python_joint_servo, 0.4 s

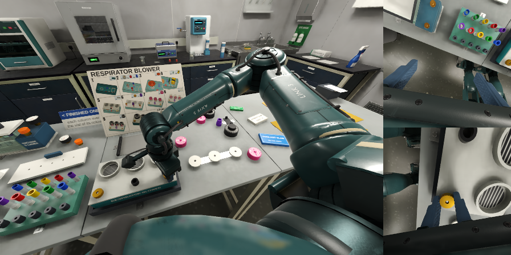R joints 103 25 -110 121 -87 72 168, 338 -58 74, 0 0 -100, 97 26 0, 25. L joints -7 114 18 104 116 -93 20, 373 424 265, 0 0 -100, 0 -100 0, 110. Torso joints 391. Base. Head -26 41. Camera 105 -36 477, 68 -33 -66, -43 -90 0
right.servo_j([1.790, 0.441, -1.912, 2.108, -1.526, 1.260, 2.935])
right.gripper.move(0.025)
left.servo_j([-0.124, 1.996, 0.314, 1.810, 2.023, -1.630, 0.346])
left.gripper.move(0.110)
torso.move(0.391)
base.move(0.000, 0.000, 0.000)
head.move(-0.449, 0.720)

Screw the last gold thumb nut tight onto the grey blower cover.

right.servo_j([1.789, 0.442, -1.911, 2.108, -1.526, 1.260, 2.936])
right.gripper.move(0.035)
head.move(-0.448, 0.720)
